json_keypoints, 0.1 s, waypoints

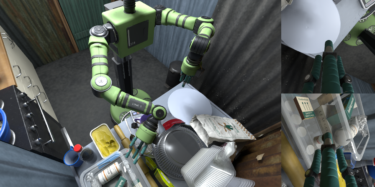R 626 -403 1022, 27 -84 -48, 15 -45 88, 36. L 505 30 1113, 0 0 -100, -49 -87 0, 30. Camera 741 -455 1679, -46 36 -81, 61 79 1
{"right": {"points": [593.1, -302.9, 1078.8, 621.7, -390.5, 997.0, 629.8, -415.9, 1046.1]}, "left": {"points": [504.6, 30.3, 1233.1, 492.1, 8.2, 1113.1, 516.9, 52.2, 1113.1]}}

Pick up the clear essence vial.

{"right": {"points": [595.6, -310.0, 1067.5, 624.2, -397.6, 985.8, 632.4, -423.0, 1034.9]}, "left": {"points": [505.3, 30.0, 1232.5, 492.6, 7.7, 1112.6, 517.1, 51.9, 1112.5]}}
